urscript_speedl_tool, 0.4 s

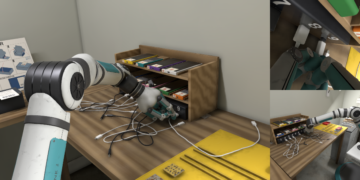R 101 443 895, 72 70 0, 20 -20 -96, 4, tips 0 -4 141, -21 7 91, 6 11 148, 13 3 117, 10 -9 115. Base. Camera 459, -2 34 94, 100 7 0

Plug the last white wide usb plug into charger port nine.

speedl(in_tool([0.000, 0.001, -0.001, 0.15, -0.09, 0.13]), a=5)
rq_move(255)
set_thumb([0.000, 0.000, 0.000])
set_index([0.000, 0.000, 0.000])
set_middle([0.000, 0.000, 0.000])
set_ring([0.000, 0.000, 0.000])
set_little([0.000, 0.000, 0.000])
set_base([0.000, 0.000, 0.000])
